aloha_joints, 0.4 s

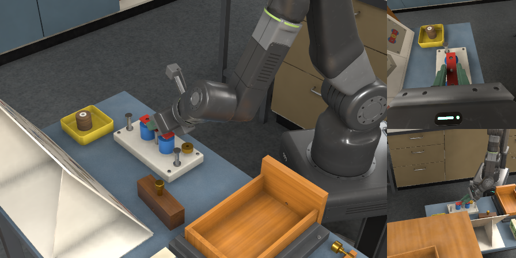R joints -8 33 124 -93 43 -31, 494 -87 938, 41 -63 -66, -84 -54 0, 23. Torso joints 443. Camera 586 826 1641, -15 -77 -62, -98 18 1
[-0.145, 0.577, 2.165, -1.619, 0.753, -0.540, 0.21, 0.443]

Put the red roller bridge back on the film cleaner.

[-0.140, 0.591, 2.169, -1.643, 0.752, -0.514, 0.31, 0.443]
